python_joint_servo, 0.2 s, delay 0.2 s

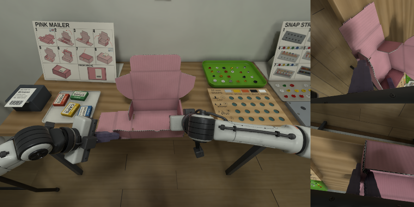R joints 56 35 -86 114 19 -79 -98, 512 -109 835, 65 2 -76, -4 100 0, 9. L joints 13 59 -40 128 45 -51 121, 423 154 849, 48 -46 -75, 74 -24 62, 0. Torso joints 383. Base. Head 0 49. Camera 147 0 1349, 66 0 -75, 0 -100 0
right.servo_j([0.983, 0.618, -1.509, 1.988, 0.323, -1.373, -1.711])
right.gripper.move(0.009)
left.servo_j([0.229, 1.032, -0.692, 2.242, 0.785, -0.883, 2.110])
left.gripper.move(0.000)
torso.move(0.383)
base.move(0.000, 0.000, 0.000)
head.move(0.001, 0.851)

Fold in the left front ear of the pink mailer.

right.servo_j([0.979, 0.619, -1.512, 1.981, 0.325, -1.365, -1.713])
right.gripper.move(0.000)
left.servo_j([0.511, 0.905, -0.795, 1.968, 1.179, -0.943, 1.599])
